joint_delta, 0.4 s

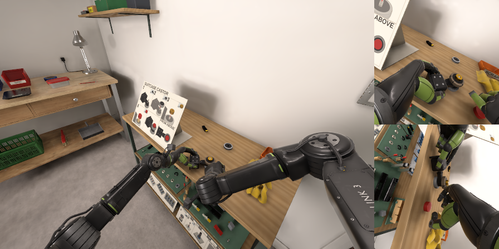R joints 88 23 -120 111 -150 93 -107, 485 -159 33, 19 -64 -74, 96 26 2, 19, tips 17 23 107, 17 70 108, 6 44 74, -10 41 66, -21 39 60. L joints 41 13 -43 70 66 -37 32, 592 -56 32, -9 -82 -56, -99 11 -1, 45, tips 16 -17 124, 25 -77 125, 7 -77 125, -10 -43 56, -22 -41 51. Torso joints 388. Base. Camera 109 -3 575, 83 -2 -56, -3 -100 0

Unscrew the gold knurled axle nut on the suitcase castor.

R516608570536558381519499t500500499i501499499m500500500r500500499l500500499 L497498498488507503483485t499448477i497527493m499525491r500500500l500500500 B500500500
